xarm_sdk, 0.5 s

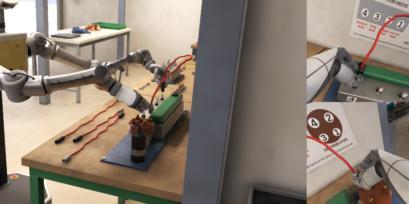R 924 -91 181, 56 61 -57, 73 -68 0, 4, tips 16 37 134, 17 65 135, 7 49 67, -11 47 59. L 840 324 166, 32 -69 -65, -91 -42 0, 2, tips 17 -38 134, 17 -64 135, 7 -48 68, -11 -47 60. Base. Camera 1415 -1452 673, -31 90 -31, 94 35 6
right.set_servo_cartesian([923.7, -90.5, 180.6, -179.8, -55.4, 47.1])
right.set_gripper_position(29)
right.move_thumb(16.4, 37.3, 133.8)
right.move_index(16.7, 65.1, 135.5)
right.move_middle(7.2, 49.1, 67.1)
right.move_ring(-10.8, 46.9, 59.4)
left.set_servo_cartesian([840.5, 324.4, 166.2, 180.0, -49.6, -65.3])
left.set_gripper_position(18)
left.move_thumb(16.5, -38.0, 133.7)
left.move_index(16.9, -64.5, 135.0)
left.move_middle(7.4, -48.3, 68.2)
left.move_ring(-11.4, -46.6, 60.3)
base.move(0.0, 0.0, 0.0)

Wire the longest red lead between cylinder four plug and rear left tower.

right.set_servo_cartesian([920.6, -90.6, 165.0, -181.7, -56.0, 48.7])
right.set_gripper_position(0)
right.move_thumb(20.5, 55.0, 127.6)
right.move_index(19.8, 46.7, 128.5)
right.move_middle(7.1, 49.2, 67.3)
right.move_ring(-10.8, 47.0, 59.4)
left.set_servo_cartesian([839.2, 323.1, 154.4, 181.2, -45.8, -66.2])
left.set_gripper_position(0)
left.move_thumb(19.5, -74.0, 115.7)
left.move_index(24.8, -26.7, 114.1)
left.move_middle(7.4, -48.4, 68.2)
left.move_ring(-11.5, -46.1, 60.7)
